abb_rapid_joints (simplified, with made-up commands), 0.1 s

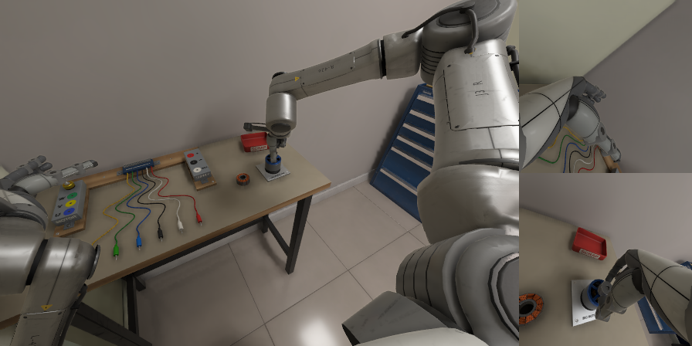R joints 103 73 -112 103 -113 62 -86, 632 -351 72, 0 1 -100, 82 -57 -1, 18, tips 16 28 122, 17 75 124, 7 48 67, -12 46 60. L joints 26 22 -26 138 -17 -84 132, 616 171 238, 81 -58 -9, -57 -81 15, 104, tips 9 10 133, 25 -112 135, 7 -113 135, -11 -113 131. Torso joints 623. Base. Head -27 41. Camera 130 -39 509, 67 -34 -66, -45 -89 0
T_ROB_R: MoveAbsJ [102.8,73.3,-111.9,103.0,-113.1,61.8,-85.8], v10, fine, tool0;
T_ROB_R: g_MoveTo 17.9;
T_ROB_R: Set_thumb [15.9,27.6,122.0];
T_ROB_R: Set_index [17.3,75.1,123.5];
T_ROB_R: Set_middle [7.0,48.4,67.4];
T_ROB_R: Set_ring [-11.6,46.2,60.1];
T_ROB_L: MoveAbsJ [25.6,22.1,-25.8,137.6,-17.0,-84.0,132.1], v10, fine, tool0;
T_ROB_L: g_MoveTo 103.7;
T_ROB_L: Set_thumb [8.8,9.9,133.1];
T_ROB_L: Set_index [24.9,-112.5,134.8];
T_ROB_L: Set_middle [6.5,-112.5,135.3];
T_ROB_L: Set_ring [-11.4,-113.2,131.3];
Set_torso [622.7];
Set_base [0.0,0.0,0.0];
Set_head [-27.0,41.2];

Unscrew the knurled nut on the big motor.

T_ROB_R: MoveAbsJ [102.6,65.9,-111.2,96.7,-106.5,77.9,-65.1], v300, fine, tool0;
T_ROB_R: g_MoveTo 20.6;
T_ROB_R: Set_thumb [15.3,25.9,122.0];
T_ROB_R: Set_index [16.5,76.9,123.7];
T_ROB_R: Set_middle [7.0,47.4,71.4];
T_ROB_R: Set_ring [-11.6,45.2,64.1];
Set_base [-0.2,-0.1,0.0];
